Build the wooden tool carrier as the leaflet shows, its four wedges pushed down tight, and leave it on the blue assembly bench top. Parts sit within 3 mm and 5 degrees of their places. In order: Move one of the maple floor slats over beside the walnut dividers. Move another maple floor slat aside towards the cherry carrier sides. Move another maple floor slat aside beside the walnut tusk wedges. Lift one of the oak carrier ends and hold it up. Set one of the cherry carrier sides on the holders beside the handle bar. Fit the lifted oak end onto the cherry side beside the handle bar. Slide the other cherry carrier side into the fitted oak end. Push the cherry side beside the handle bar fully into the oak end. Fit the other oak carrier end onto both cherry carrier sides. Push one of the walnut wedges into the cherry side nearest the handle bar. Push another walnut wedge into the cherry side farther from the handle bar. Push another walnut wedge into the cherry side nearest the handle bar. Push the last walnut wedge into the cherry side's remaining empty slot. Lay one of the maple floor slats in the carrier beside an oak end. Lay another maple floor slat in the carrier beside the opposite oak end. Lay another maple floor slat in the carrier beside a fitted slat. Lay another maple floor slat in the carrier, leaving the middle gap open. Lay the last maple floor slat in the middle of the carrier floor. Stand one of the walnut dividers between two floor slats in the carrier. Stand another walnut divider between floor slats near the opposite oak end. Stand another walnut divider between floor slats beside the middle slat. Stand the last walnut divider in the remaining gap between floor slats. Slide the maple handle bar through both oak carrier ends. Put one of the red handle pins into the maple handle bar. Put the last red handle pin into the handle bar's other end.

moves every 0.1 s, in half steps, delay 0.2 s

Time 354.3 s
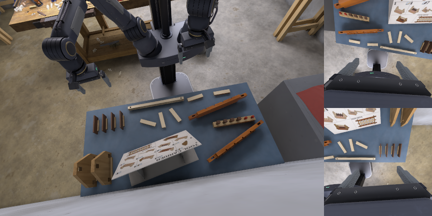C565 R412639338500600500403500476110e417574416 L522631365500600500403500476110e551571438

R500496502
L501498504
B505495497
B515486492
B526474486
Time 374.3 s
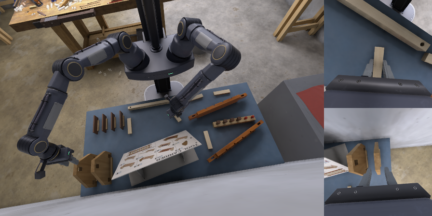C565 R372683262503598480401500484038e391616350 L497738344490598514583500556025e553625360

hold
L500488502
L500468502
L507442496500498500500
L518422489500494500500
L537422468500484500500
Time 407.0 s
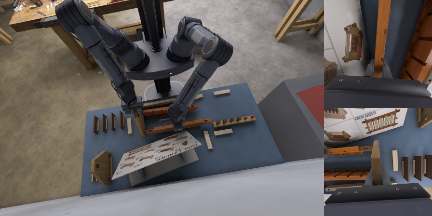C565 R443703331503598479401500485018e417578375 L500728319500600500485500599020e541617359

hold
L500494502500500502500
L498494500
L491494498
L479496497500502500500
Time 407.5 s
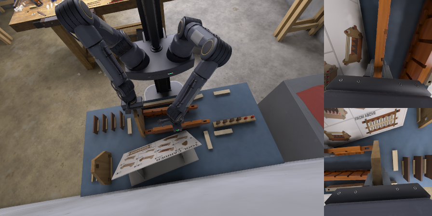C565 R443703331503598479401500485018e417578375 L499728319499600500485500599020e542617359

L464496497
L450498496
L441498494
L439498494
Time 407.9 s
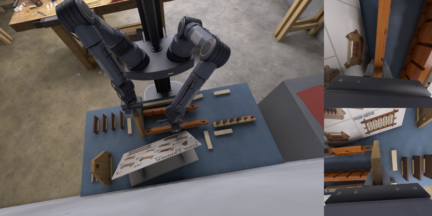C565 R442703330500598479401497488018e419577375 L495728317500600500485500599020e538618358

L445496495
L452496497
hold
hold
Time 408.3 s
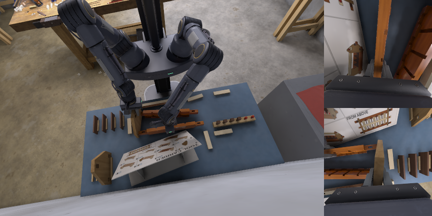C565 R440703331496598480401494490023e420577375 L489728316501600501486499599020e533620356

L475494500
hold
L478494501
L486494503
L499494504
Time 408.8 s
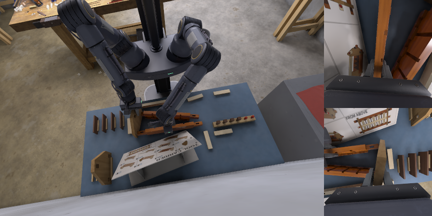C565 R440703331496598481401494490025e419578375 L487729316502600501486499599020e532620356

L510494506
L518494508
L520494507
L521496509
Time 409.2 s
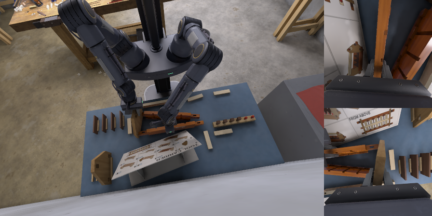C565 R441703330497598479401495489024e420578375 L490728317501600500485500599020e533619357

L527496508
L533496510
L533496510
L529496507
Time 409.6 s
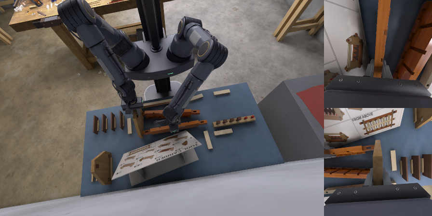C565 R443703330501598478401498487018e419578375 L497728318500600500485500599020e539617358

L519498503
hold
hold
hold
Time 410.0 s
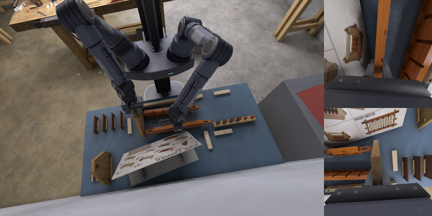C565 R443703330502598479401499485018e418578375 L501728318500600500486500599020e542617359

L497498503
L492500502501498498500
L490502500
L492500500500500498500
L494498501
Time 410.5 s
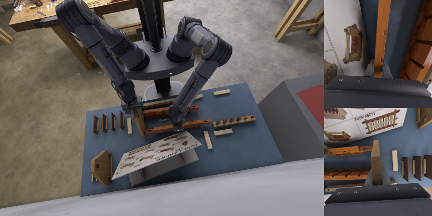C565 R443703331502598479401499485018e418578375 L500729319500600501485499599020e541617359

hold
hold
L494498501
L490498500
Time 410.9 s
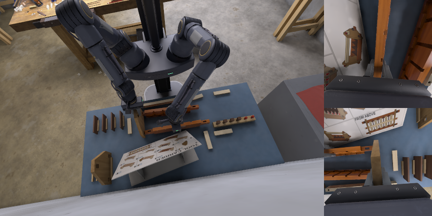C565 R443703331503598479401499485018e418578375 L499729318501600501485500599020e539617358

L485498499
L485498499
L485498499
L488498501
